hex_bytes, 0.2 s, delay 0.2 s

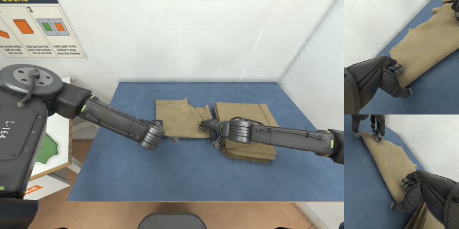R 154 520 335, -5 99 10, -46 -11 88, 49, tips 13 9 105, 18 71 105, 3 71 105, -11 71 102, -23 73 92. L -55 519 338, 0 99 11, 2 11 -99, 50, tips 12 -8 105, 18 -70 105, 4 -71 105, -10 -71 102, -22 -70 93. Base. Head 0 49. Camera 543, 0 75 66, 100 0 0

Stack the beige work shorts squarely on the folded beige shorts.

8037FA82F80080080061B8008008008008008008008008008008008008008008007F480882B800800800621800800800800800800800800800800800800800800800800800800800800
